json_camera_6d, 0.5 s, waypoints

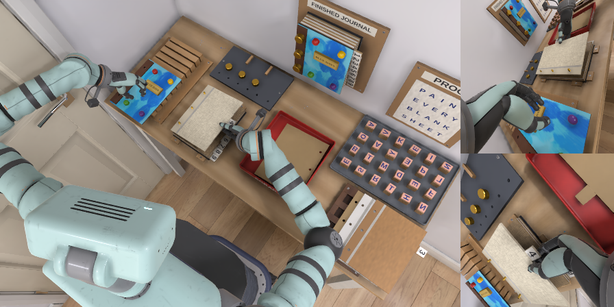R -21 -84 1077, -76 -48 43, 29 34 90, 0, tips 12 35 104, 19 46 104, 5 44 105. L -288 -181 1092, 12 36 92, -91 41 -4, 21, tips 13 -23 104, 20 -56 105, 5 -56 105. Base. Camera 1029, -12 -36 -92
{"right": {"position": [-0.021, -0.084, 1.077], "rotation": [0.579, -0.807, 0.121, 0.285, 0.339, 0.897], "gripper": 0.000, "thumb": [0.012, 0.035, 0.104], "index": [0.019, 0.046, 0.104], "middle": [0.005, 0.044, 0.105]}, "left": {"position": [-0.288, -0.181, 1.092], "rotation": [0.390, 0.838, -0.382, -0.913, 0.406, -0.041], "gripper": 0.021, "thumb": [0.013, -0.023, 0.104], "index": [0.020, -0.056, 0.105], "middle": [0.005, -0.056, 0.105]}, "base": [0.000, 0.000, 0.000]}

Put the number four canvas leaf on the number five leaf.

{"right": {"position": [-0.019, -0.081, 1.083], "rotation": [0.586, -0.797, 0.148, 0.316, 0.393, 0.864], "gripper": 0.000, "thumb": [0.012, 0.046, 0.100], "index": [0.018, 0.042, 0.102], "middle": [0.005, 0.038, 0.102]}, "left": {"position": [-0.288, -0.181, 1.092], "rotation": [0.390, 0.838, -0.381, -0.913, 0.406, -0.042], "gripper": 0.021, "thumb": [0.013, -0.022, 0.104], "index": [0.020, -0.056, 0.105], "middle": [0.005, -0.057, 0.105]}, "base": [0.000, 0.000, 0.000]}
